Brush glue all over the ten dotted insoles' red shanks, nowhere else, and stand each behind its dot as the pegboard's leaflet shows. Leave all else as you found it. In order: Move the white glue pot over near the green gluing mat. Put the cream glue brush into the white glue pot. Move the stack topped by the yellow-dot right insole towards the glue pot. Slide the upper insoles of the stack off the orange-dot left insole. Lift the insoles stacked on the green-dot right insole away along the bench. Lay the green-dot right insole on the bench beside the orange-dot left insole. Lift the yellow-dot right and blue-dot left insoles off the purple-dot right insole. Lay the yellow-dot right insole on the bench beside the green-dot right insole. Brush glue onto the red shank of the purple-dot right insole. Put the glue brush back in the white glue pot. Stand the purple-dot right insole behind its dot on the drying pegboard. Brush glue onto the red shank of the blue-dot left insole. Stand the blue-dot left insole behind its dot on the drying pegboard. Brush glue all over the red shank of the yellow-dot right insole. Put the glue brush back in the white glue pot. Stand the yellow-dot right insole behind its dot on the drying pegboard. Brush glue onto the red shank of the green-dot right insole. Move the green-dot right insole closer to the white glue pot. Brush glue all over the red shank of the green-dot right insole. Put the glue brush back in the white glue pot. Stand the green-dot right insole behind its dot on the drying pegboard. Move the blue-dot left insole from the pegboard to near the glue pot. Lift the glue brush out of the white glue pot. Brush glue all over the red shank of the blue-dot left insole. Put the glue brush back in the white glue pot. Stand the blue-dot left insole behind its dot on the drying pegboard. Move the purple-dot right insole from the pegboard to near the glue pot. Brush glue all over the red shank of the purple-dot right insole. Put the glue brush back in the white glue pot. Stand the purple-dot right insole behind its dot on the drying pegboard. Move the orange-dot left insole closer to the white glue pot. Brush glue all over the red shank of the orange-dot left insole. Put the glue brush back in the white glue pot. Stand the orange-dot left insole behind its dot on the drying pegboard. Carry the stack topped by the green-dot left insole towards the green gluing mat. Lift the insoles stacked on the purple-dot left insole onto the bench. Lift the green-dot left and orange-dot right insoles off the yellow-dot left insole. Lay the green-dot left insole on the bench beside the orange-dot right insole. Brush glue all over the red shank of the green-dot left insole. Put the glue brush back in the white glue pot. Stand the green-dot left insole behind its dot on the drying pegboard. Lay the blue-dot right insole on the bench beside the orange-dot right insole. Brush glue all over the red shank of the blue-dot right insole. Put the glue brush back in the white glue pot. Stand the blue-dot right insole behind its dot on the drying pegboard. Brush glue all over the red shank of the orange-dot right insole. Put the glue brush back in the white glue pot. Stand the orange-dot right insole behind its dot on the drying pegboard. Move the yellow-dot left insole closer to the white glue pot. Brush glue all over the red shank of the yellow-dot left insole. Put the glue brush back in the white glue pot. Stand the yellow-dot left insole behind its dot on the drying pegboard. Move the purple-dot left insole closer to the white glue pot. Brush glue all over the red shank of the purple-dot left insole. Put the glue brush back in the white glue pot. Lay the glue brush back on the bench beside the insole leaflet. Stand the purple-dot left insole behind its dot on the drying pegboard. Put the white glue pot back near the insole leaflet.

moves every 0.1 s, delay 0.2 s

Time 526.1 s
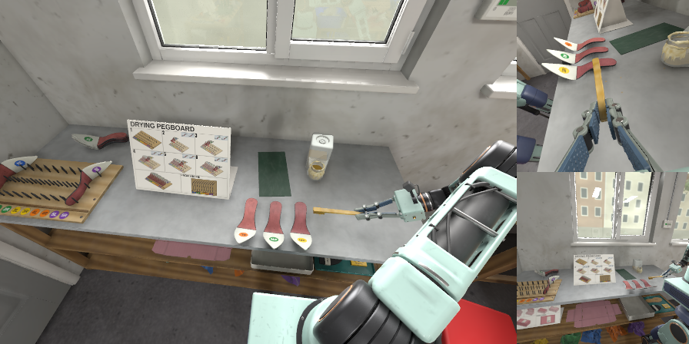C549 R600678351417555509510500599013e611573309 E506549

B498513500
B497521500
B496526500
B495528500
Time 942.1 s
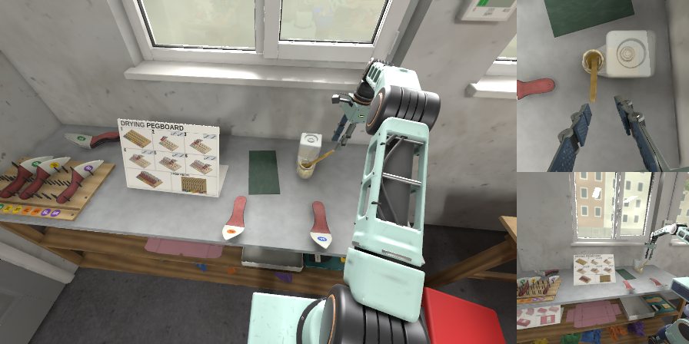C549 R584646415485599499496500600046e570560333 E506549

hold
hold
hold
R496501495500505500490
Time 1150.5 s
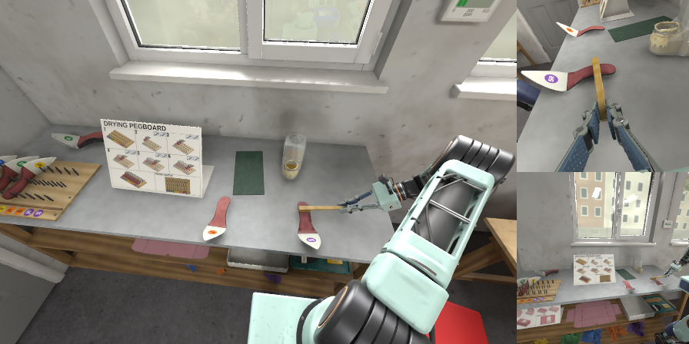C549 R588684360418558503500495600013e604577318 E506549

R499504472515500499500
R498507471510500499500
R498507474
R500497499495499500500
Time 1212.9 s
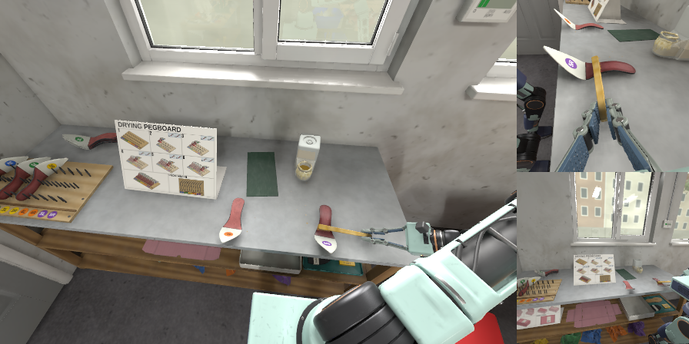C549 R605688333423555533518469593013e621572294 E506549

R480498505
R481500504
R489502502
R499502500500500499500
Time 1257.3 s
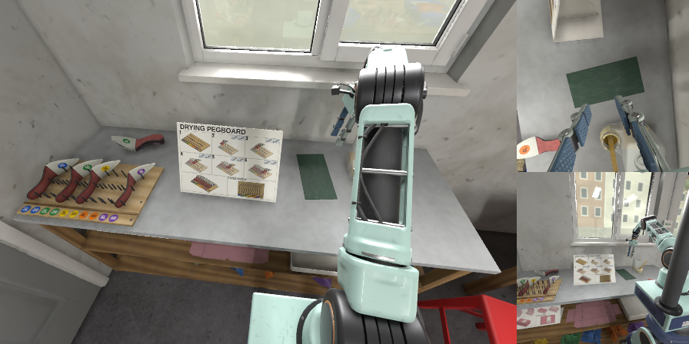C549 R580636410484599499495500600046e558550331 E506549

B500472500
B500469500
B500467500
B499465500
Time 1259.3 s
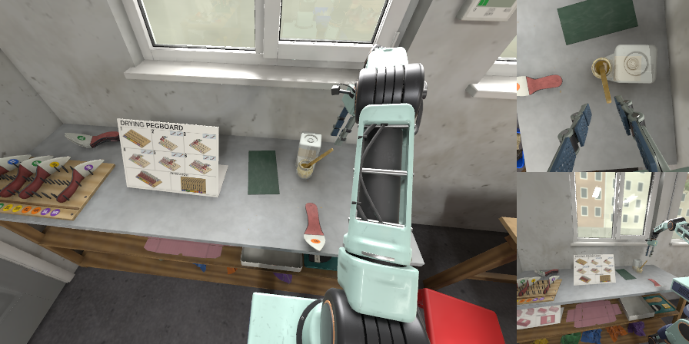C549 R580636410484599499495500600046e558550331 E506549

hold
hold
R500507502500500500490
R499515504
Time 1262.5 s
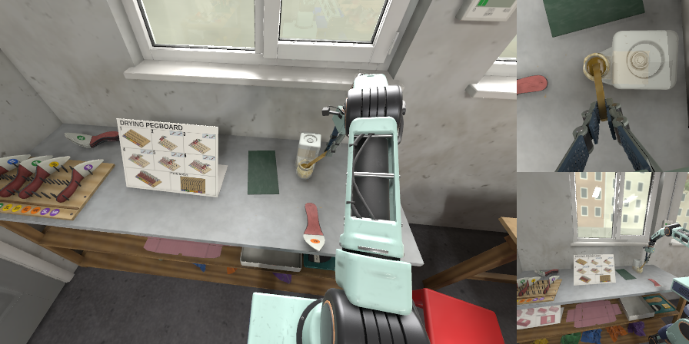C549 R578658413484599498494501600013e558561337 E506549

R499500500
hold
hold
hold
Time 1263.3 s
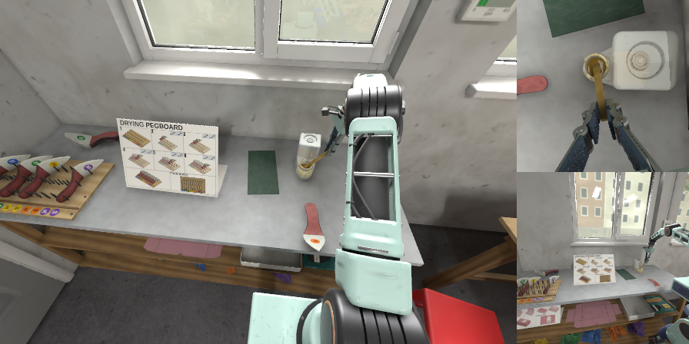C549 R578658413484599498494501600013e558561337 E506549

hold
hold
hold
hold
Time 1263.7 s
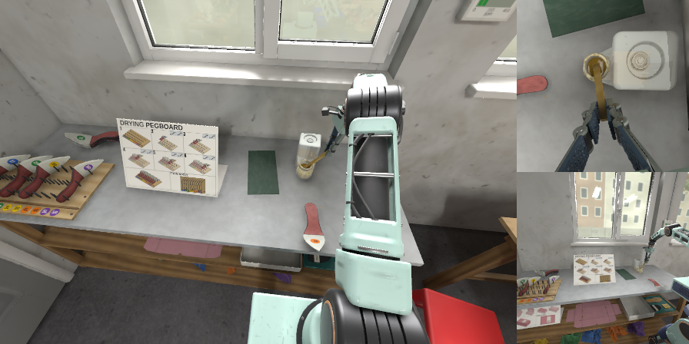C549 R578658413484599498494501600013e558561337 E506549

hold
hold
hold
hold
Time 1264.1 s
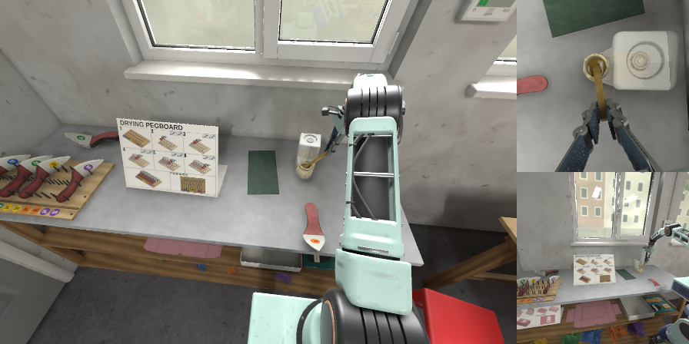C549 R578658413484599498494501600013e558561337 E506549

hold
R496496500500500496500
R492491500501500492500
R489487500501500490500
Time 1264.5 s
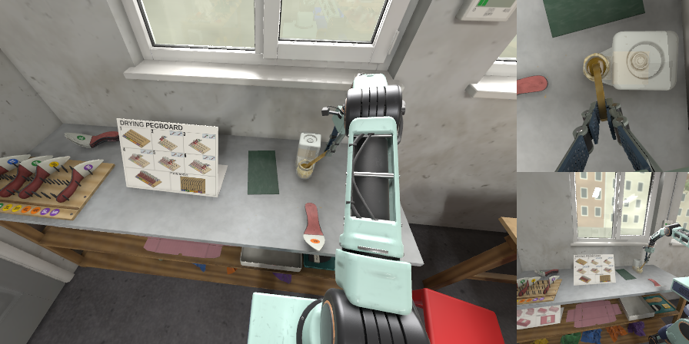C549 R578658413484599498494501600013e558561337 E506549

R489487499501500489500
R489487500501499489500
R489485500500499489500
R490482500500500489500
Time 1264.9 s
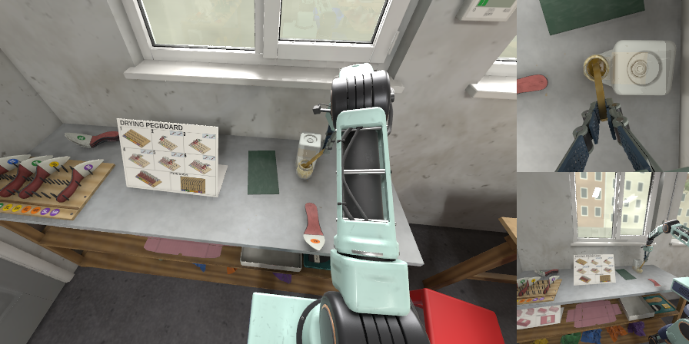C549 R574653413498600500494500600013e548554334 E506549

R491480499500500490500
R494476500501500491500
R496476500500500492500
R497482500500500494500
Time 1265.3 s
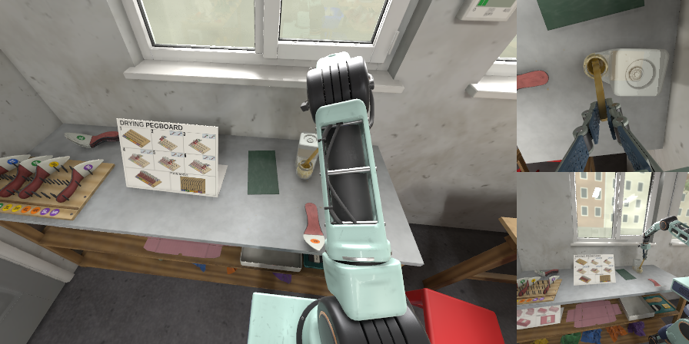C549 R569646413514599501493500600013e537548331 E506549

R498489500500500496500
R499495499
R499497500500500499500
R499498500
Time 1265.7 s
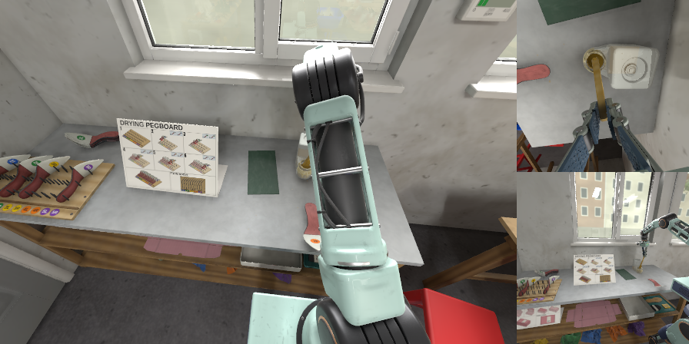C549 R568638413524597502493500600013e531545329 E506549

R499497500500500499500
hold
R499498500
R499498500
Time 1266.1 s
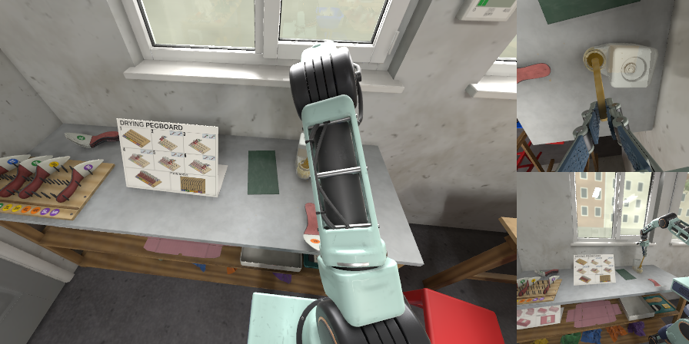C549 R568636413525597502493500600013e530545329 E506549

R498497500500500499500
hold
R499498500
R499498500
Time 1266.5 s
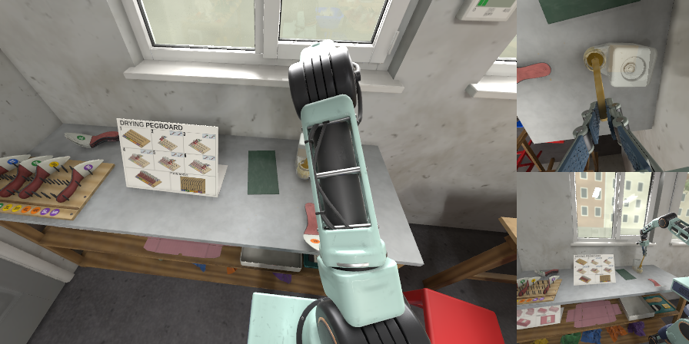C549 R567635413526597502493500600013e530545328 E506549

R499497500500500499500
R499498500
R499498500
R499498500
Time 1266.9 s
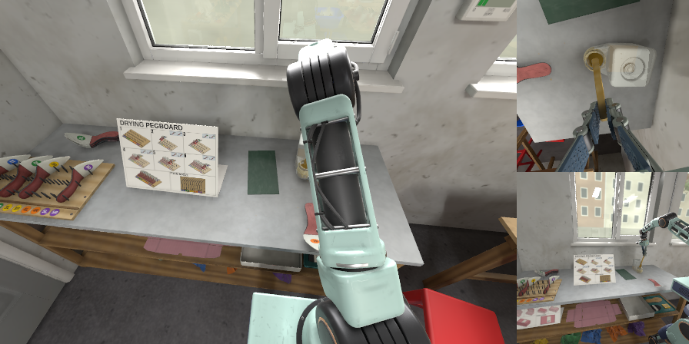C549 R567634413527596502493500600013e529544328 E506549

R499498500500500499500
R499498500
R499498499
R500497500500500499500
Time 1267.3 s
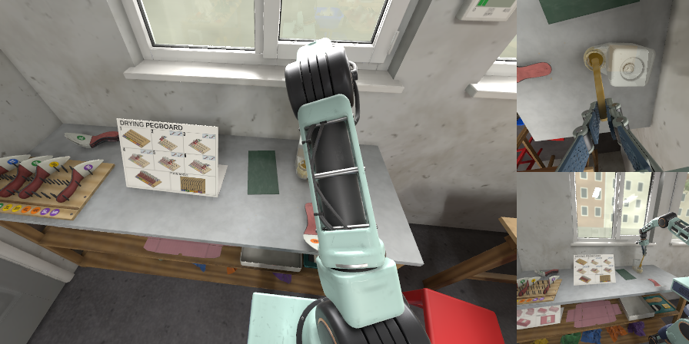C549 R566633413528596502493500600013e529544328 E506549

R499497500
hold
R499498500
R499498500500500499500
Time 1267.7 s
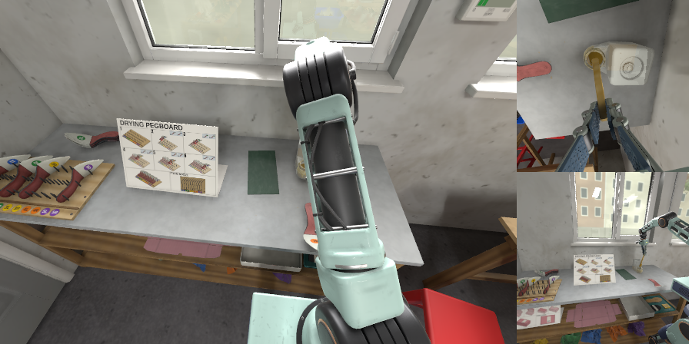C549 R566632413529596502493500600013e528544327 E506549

R499498500
R499498500
R499498500
R499498500500500499500
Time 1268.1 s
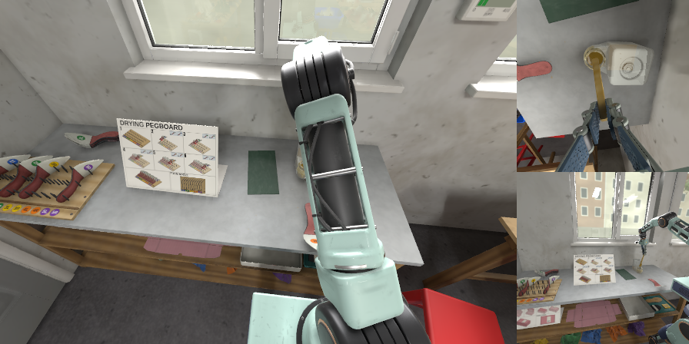C549 R565632413530595502493500600013e527544327 E506549

R499498500
R499498500
R499497500
R499495500500500499500
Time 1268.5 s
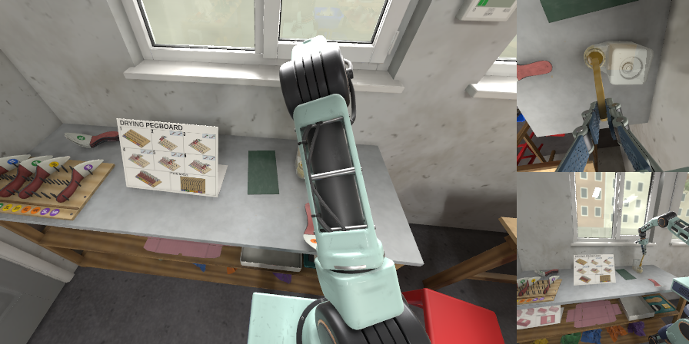C549 R565631413531595502493500600013e527544327 E506549

R500494498500500500500
R504496489501501506500
R510500480501501512500
R514506474501501516500
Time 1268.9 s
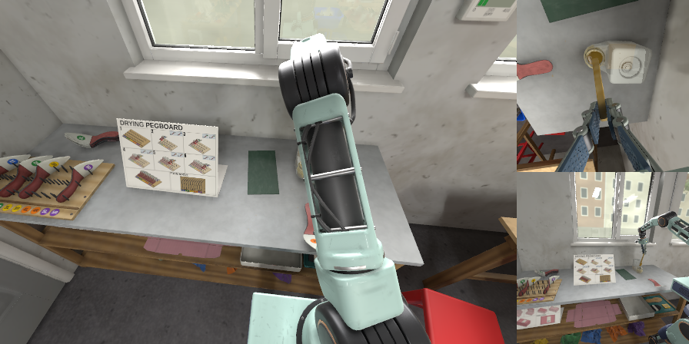C549 R565629412531595502493500600013e527543326 E506549

R514514471501501519500
R514518469500501519500
R515519469500501519500
R514520470500501519500
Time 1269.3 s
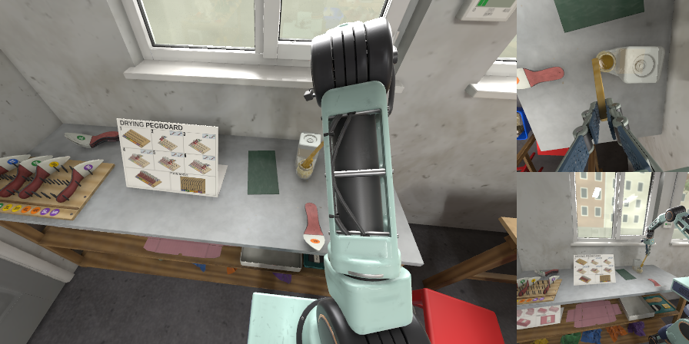C549 R569631403513599503495498600013e537533320 E506549

R515522469500502519500
R515523470500502519500
R514525469500501519500
R515527469500501519500
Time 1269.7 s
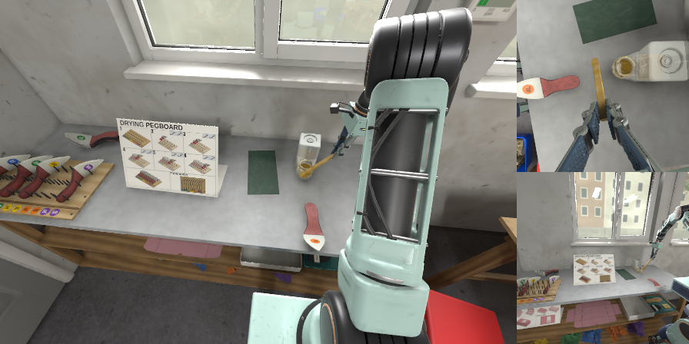C549 R576641388481598504498496600013e553530317 E506549

R515528470500501519500
R515529470500501519500
R515531469500501519500
R515532469499501518500
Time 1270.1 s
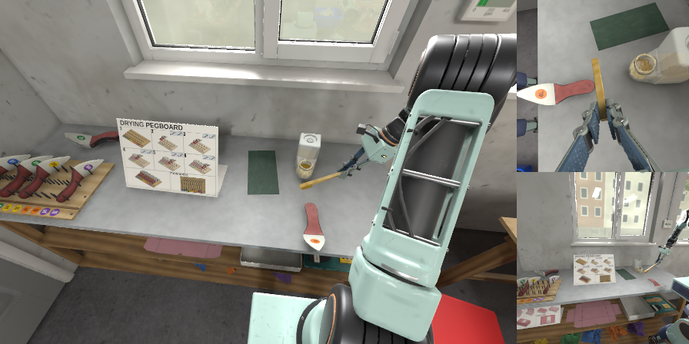C549 R583652375454589504501496600013e571537318 E506549

R515533470499501518500
R514535469499501518500
R515535471500501517500
R511528478500501513500
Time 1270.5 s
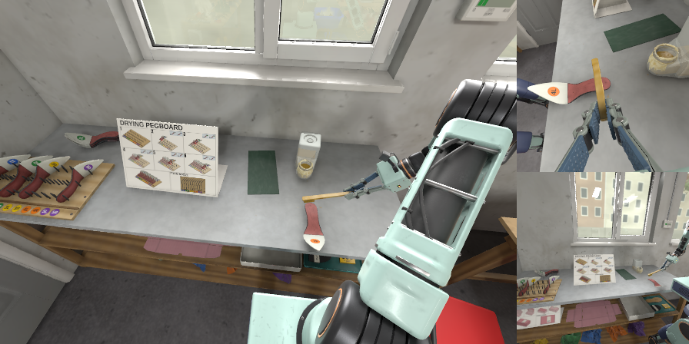C549 R590666362431572504503498600013e591553318 E506549

R506520485500501509500
R503510493500500504500
R501503498
hold
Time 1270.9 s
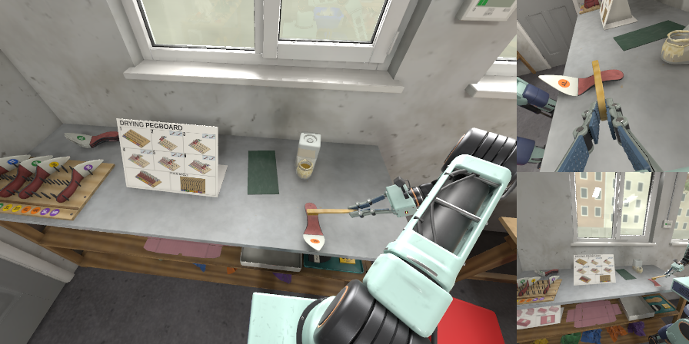C549 R594677353418557504505499600013e605572316 E506549

hold
R503501500502500500500
R506502499504500499500
R507502499505500499500
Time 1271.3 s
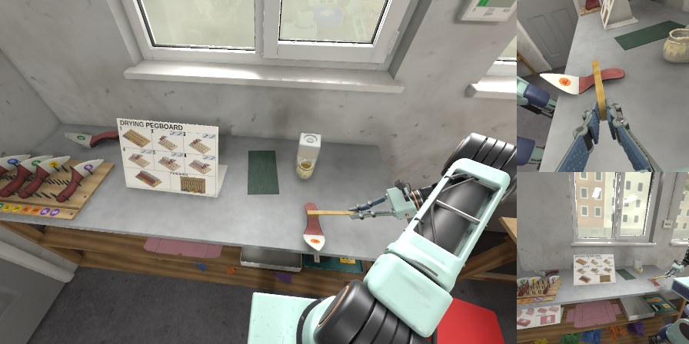C549 R595679351417555504505499600013e606573316 E506549

R507503500505500499500
R504510501
R499515501e500512504
R486512501
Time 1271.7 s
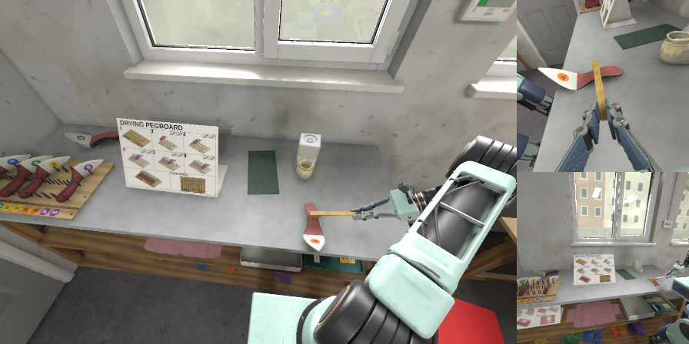C549 R598680351417556508505493600013e608574314 E506549

R475506501
R482502501
R498501500
R515501499500500500500
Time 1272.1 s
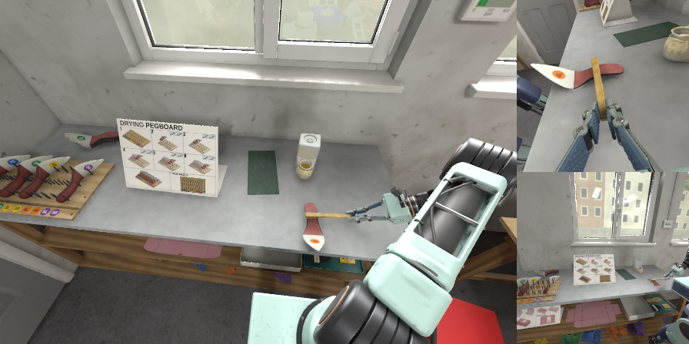C549 R592685352417555509505492600013e606575316 E506549

R526500498
R532500497500501499500
R529500498
R505499499
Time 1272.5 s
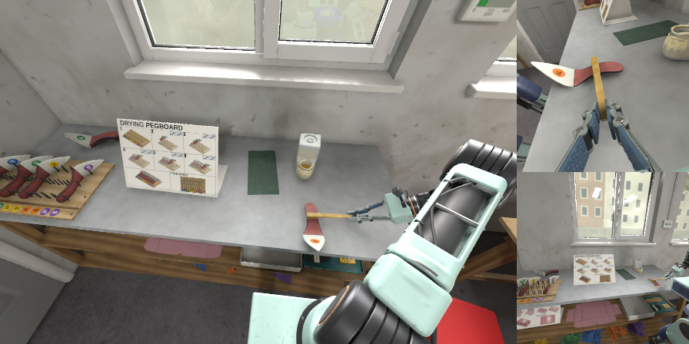C549 R597685351418556508505492600013e608578315 E506549

R479497502
R466498503
R468500502
R482502501500499500500
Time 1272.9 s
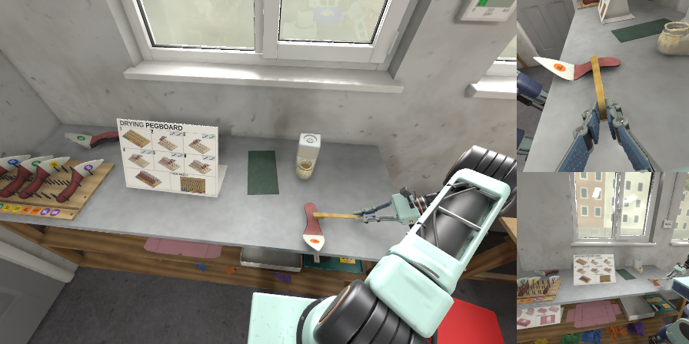C549 R599685351418556509506492599013e609578314 E506549

R498502501
R515501499500500499500
R526500498
R532500498
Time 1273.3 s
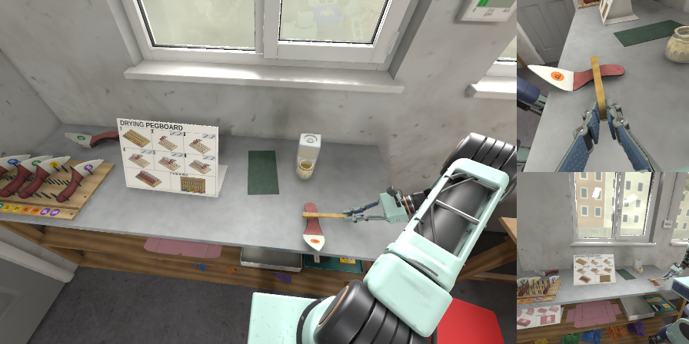C549 R591685352418557509505492600013e606574316 E506549

R529500497
R504498499
R479497501
R466498503
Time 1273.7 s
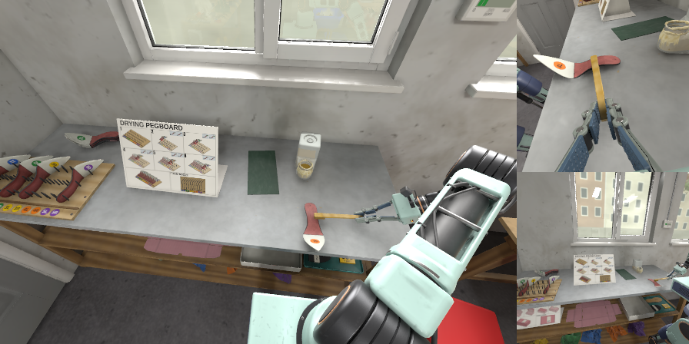C549 R602685351419558509505492600013e610580313 E506549

R468500503
R482502502e489493508
R499502500500500499500e496500504
R514501499
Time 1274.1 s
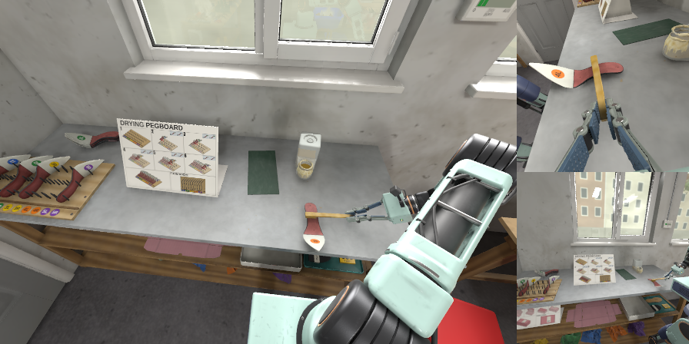C549 R594685351419558509505492600013e606573315 E506549

R526500498
R532500497
R529500498500500499500
R505498499
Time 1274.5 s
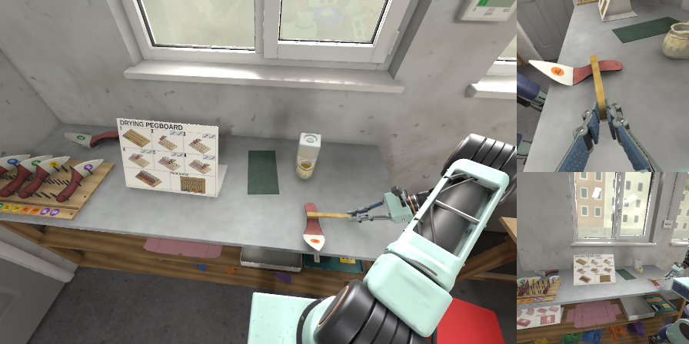C549 R597685351420559509505492600013e607575315 E506549

R479497502
R466498503
R468500502
R482502501
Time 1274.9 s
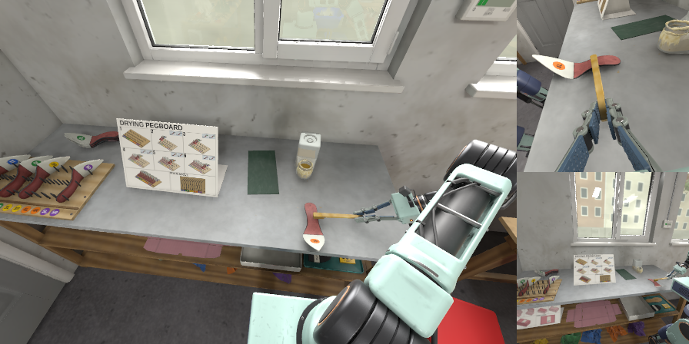C549 R599684351420559509505491599013e607575315 E506549

R498502501
R515502499500500500500
R526500498
R532500497500501499500
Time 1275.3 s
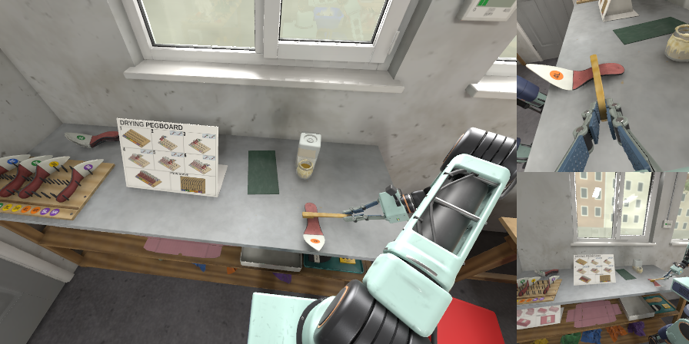C549 R591685352420560509505492600013e604571316 E506549

R529500497
R505498499
R478497502
R466498504
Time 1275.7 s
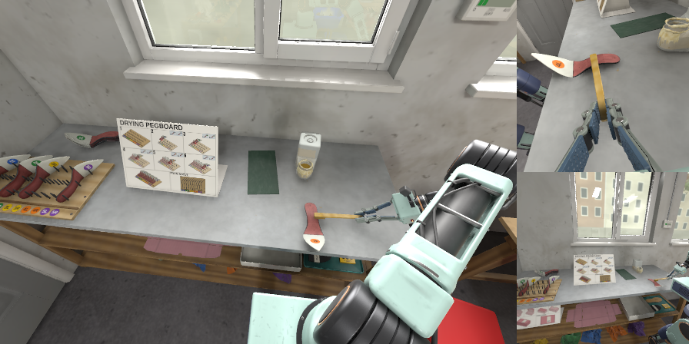C549 R604685351421560509505492600013e609577314 E506549

R468500503
R482502501
R498502500
R515501499500500500500
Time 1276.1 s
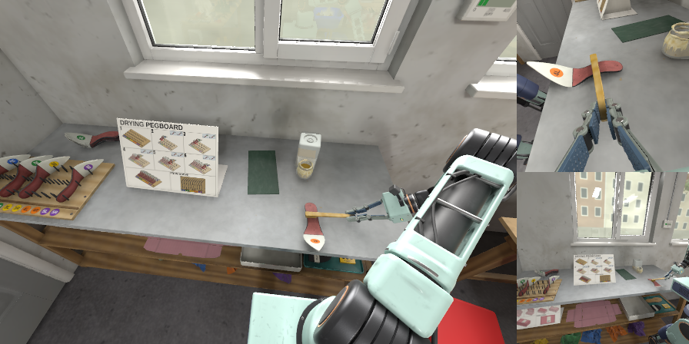C549 R592684352421561510506492599013e605570316 E506549

R526500498500500499500
R532500497
R529500497
R505499499
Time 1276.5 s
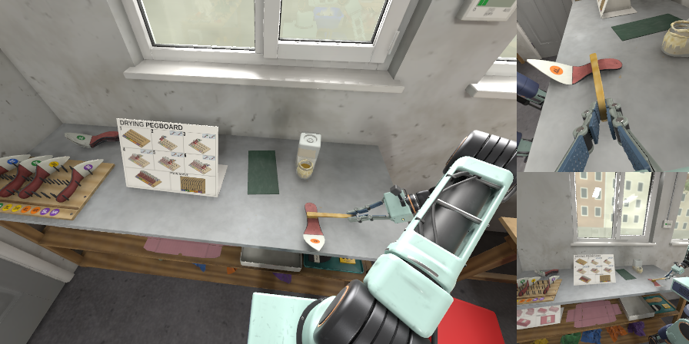C549 R597685351422561509505492600013e606572315 E506549

R478497502
R466498504
R468500503e484484510
R482502501e490493507
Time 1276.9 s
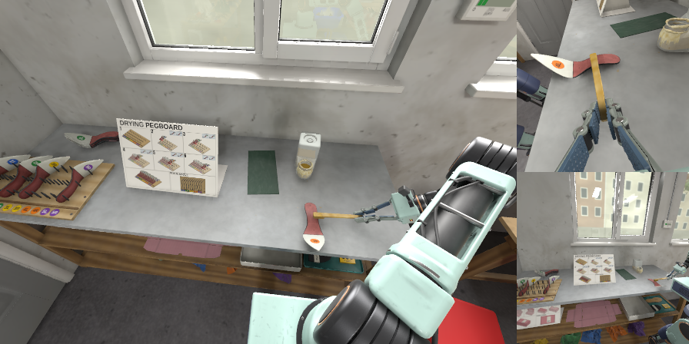C549 R599684351422561510506491599013e607573314 E506549

R498502500499500499500e498499502
R515501499
R526500498
R529500497
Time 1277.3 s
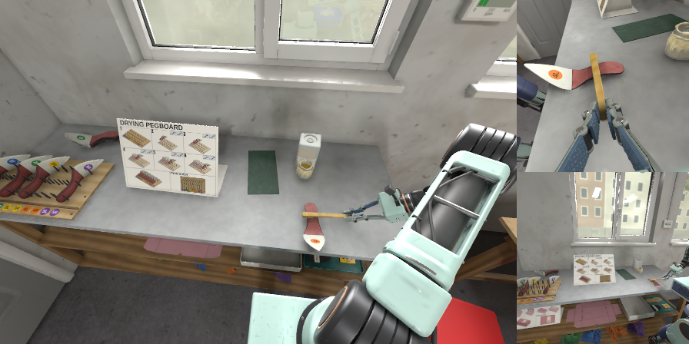C549 R591685352422562509506492600013e603569317 E506549

R526500498500500499500
R516500499
hold
hold
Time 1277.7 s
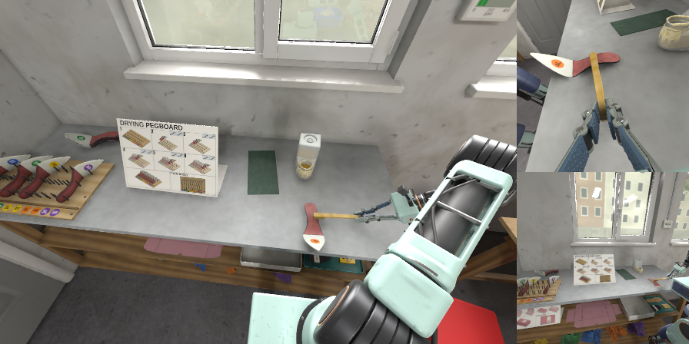C549 R603685351423563509505492600013e607574315 E506549

R500500500
R498500500
R488499501
R476497502
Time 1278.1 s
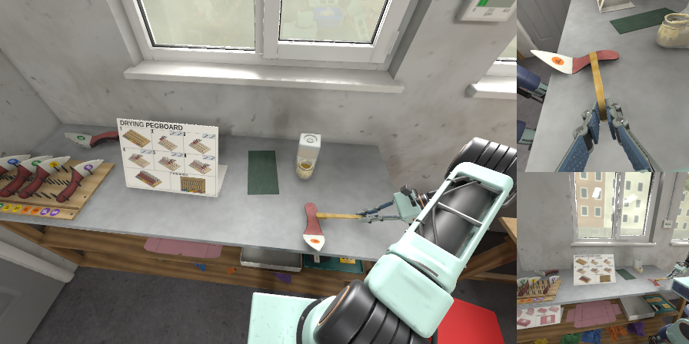C549 R604685351423563509505492600013e608575314 E506549

R469498503
R470500502
R483502501
R499502500
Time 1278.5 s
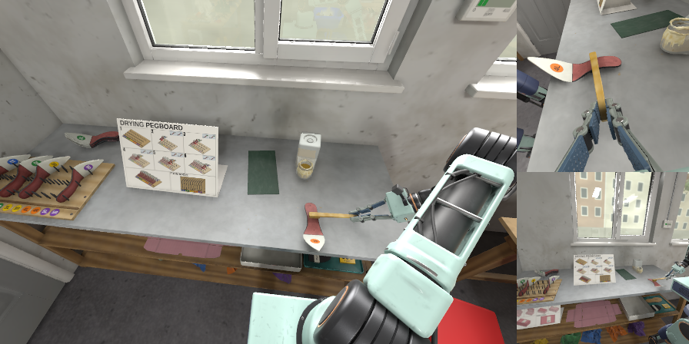C549 R597684351423564509505492600013e604569316 E506549

R514501499500500500500
R526500498
R532500497500500499500
R529500497
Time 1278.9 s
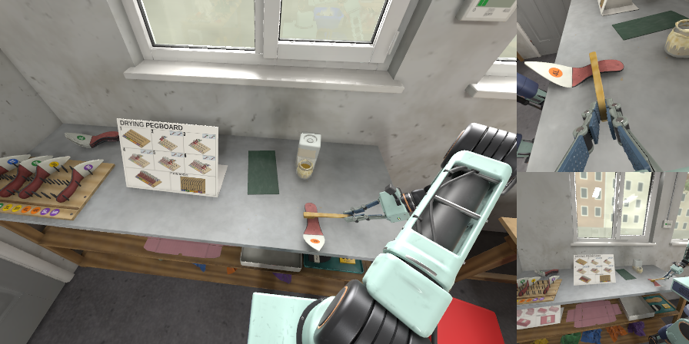C549 R593685352423564509505492600013e604569316 E506549

R505498500
R479497502
R466498503
R468500503
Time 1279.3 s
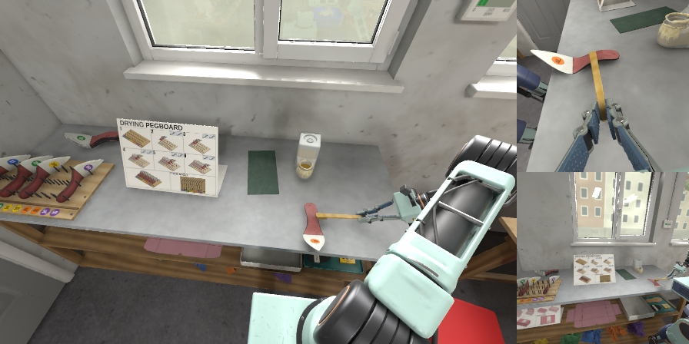C549 R603684351424564509505492600013e607573314 E506549

R482502501500500500500
R498503500
R515501499500500499500
R527500498
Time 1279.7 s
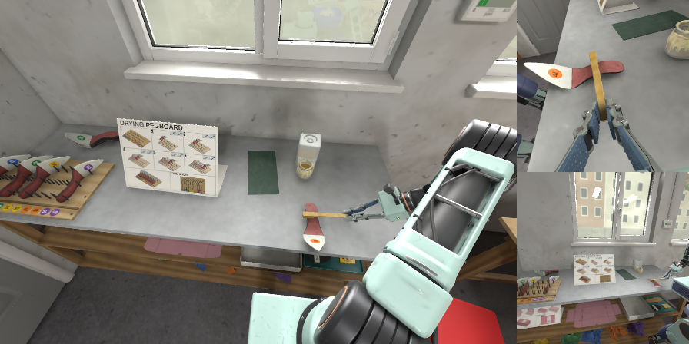C549 R591684352424565509505492600013e602567316 E506549

R532500497
R528500498
R504498500e499500501
R479497502e489486506
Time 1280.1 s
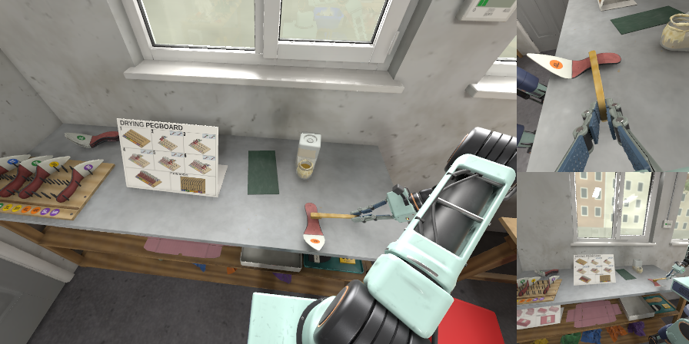C549 R601685351425565509505492600013e606571315 E506549

R466498503e485482508
R468500502
R482502501500500500500
R498502500500500499500
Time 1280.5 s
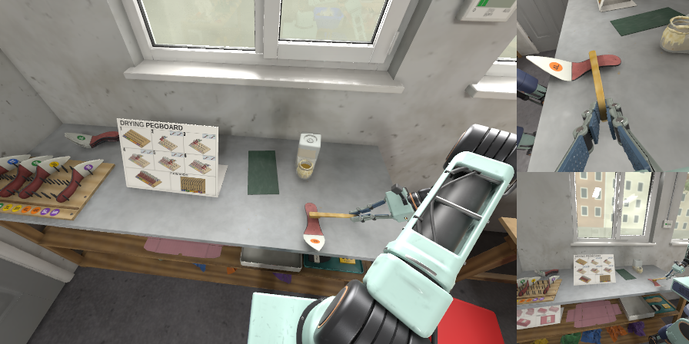C549 R596684351425566509505492600013e603568316 E506549

R515501499
R526501498
R532500497
R528500498
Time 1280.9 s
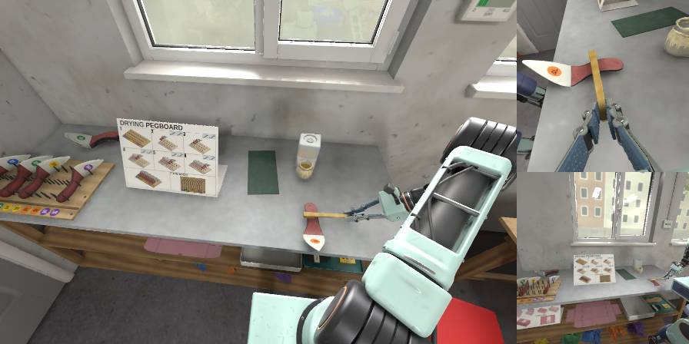C549 R593685352426566509505492600013e602567317 E506549

R505498500500500499500
R479497502
R466498503
R468500502
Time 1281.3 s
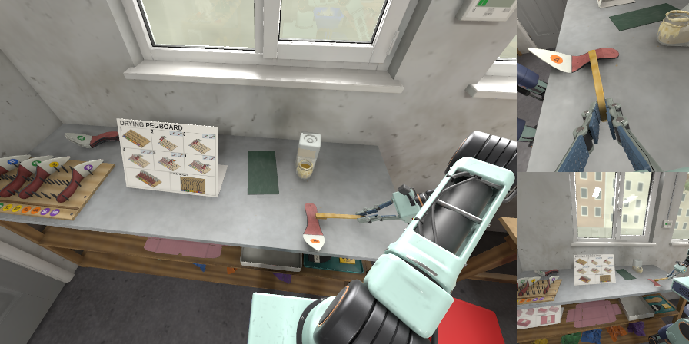C549 R602684351426566509505492600013e605571315 E506549

R482502501
R499502500500500500500
R515501499
R526500498500500499500
